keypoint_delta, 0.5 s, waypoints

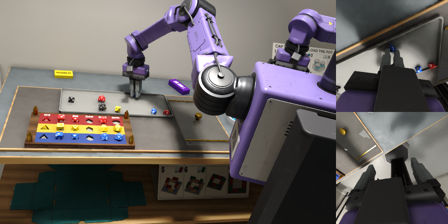R 448 405 963, 0 100 0, 99 0 -15, 94. L -14 629 1184, 13 99 -5, 92 -14 -36, 12. Base. Camera 1519, 10 50 86, 98 -19 0

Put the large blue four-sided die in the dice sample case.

R500500500 L495468491496501506503500499 B500500500
